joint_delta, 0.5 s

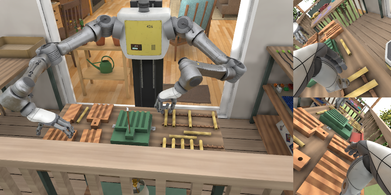R joints 66 51 -51 55 115 -84 -76, 733 -337 879, 0 5 -100, 1 100 5, 104, tips 7 -26 125, 25 129 124, 7 129 125, -11 130 121. L joints 42 52 -35 120 90 -78 -27, 539 149 880, 0 1 -100, 2 100 1, 23, tips 15 -31 135, 26 -70 135, 7 -70 135, -10 -44 71. Torso joints 663. Base. Camera 1417 153 1574, -81 -9 -57, -9 100 -3

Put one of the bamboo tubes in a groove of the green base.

Rt500500500i500500500m500500500r500500500 L473487478481468521464485t501491499i500508500m500509500r500501500 B500500500
